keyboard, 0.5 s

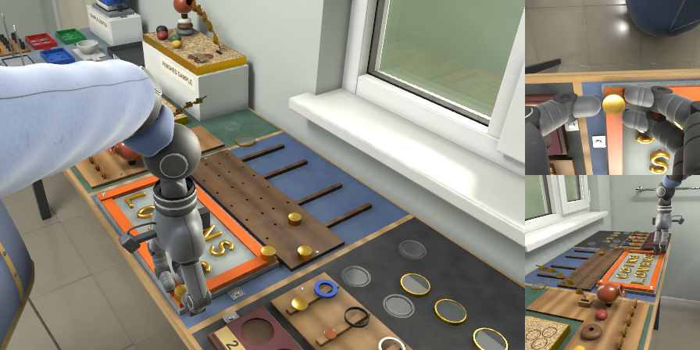R -113 604 570, 0 100 -1, -51 0 86, 24, tips 0 -25 158, 15 22 160, -15 22 160. Base. Camera 623, 1 55 84, 100 -2 0

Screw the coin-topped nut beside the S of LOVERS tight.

> w1 q51 x1
